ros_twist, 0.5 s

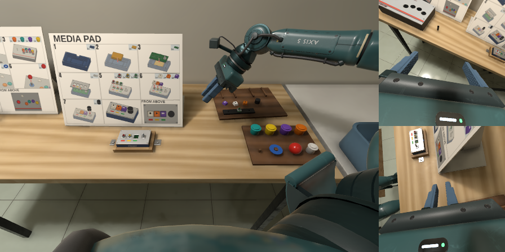R 485 -313 123, 26 53 -80, 90 -44 0, 19. L 415 377 208, 74 -19 -64, -25 -97 -1, 110. Base. Head -29 45. Camera 101 -39 457, 62 -34 -71, -48 -88 0

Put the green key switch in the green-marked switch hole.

right_twist: {linear: {x: -0.033, y: -0.222, z: -0.040}, angular: {x: 0.01, y: 0.01, z: 0.05}}
right_gripper: {position: 0.019}
left_twist: {linear: {x: 0.000, y: 0.000, z: 0.000}, angular: {x: 0.00, y: 0.00, z: 0.00}}
left_gripper: {position: 0.110}
cmd_vel: {linear: {x: 0.000, y: 0.000}, angular: {z: 0.000}}
head: {pan: 0.00, tilt: 0.00}
